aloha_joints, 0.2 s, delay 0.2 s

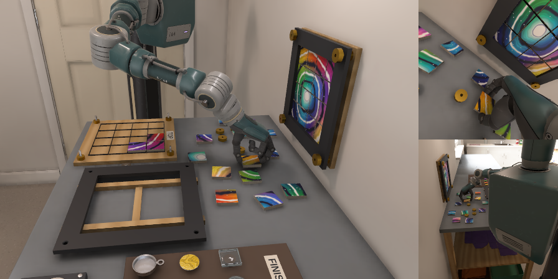R joints 72 53 -83 66 109 -48 -44, 648 -293 19, 1 0 -100, 71 70 1, 43, tips 15 18 124, 24 76 125, 6 76 125, -10 41 58, -21 40 53. Torso joints 665. Base. Camera 1009 -948 452, -54 71 -46, 79 62 2
[1.261, 0.927, -1.457, 1.153, 1.894, -0.842, -0.764, 0.45, 0.015, 0.018, 0.124, 0.024, 0.076, 0.125, 0.006, 0.076, 0.125, -0.010, 0.041, 0.058, -0.021, 0.040, 0.053, 0.665, 0.000, 0.000, 0.000]

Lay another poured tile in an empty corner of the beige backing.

[1.361, 1.153, -1.501, 1.507, 1.671, -0.803, -0.291, 0.29, 0.016, 0.033, 0.121, 0.023, 0.069, 0.124, 0.006, 0.068, 0.123, -0.010, 0.042, 0.056, -0.022, 0.041, 0.051, 0.665, 0.000, 0.000, 0.000]
